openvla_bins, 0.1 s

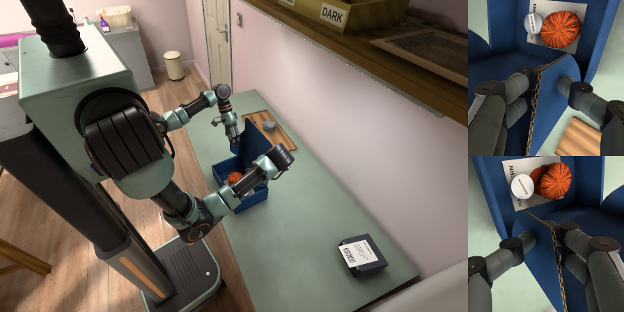R 93 68 913, -20 27 94, -34 -92 19, 4, tips 0 -19 145, 12 2 145, -12 3 145. L 3 -61 1036, 25 91 33, -45 -19 87, 4, tips 0 19 145, 12 -1 145, -12 -3 145. Base. Camera 925, -2 -68 -73

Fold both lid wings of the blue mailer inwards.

125 131 129 132 133 123 0 128 129 128 128 128 128 128 128 128 125 131 128 131 133 123 0 128 127 128 128 129 128 128 129 128 128 128 128
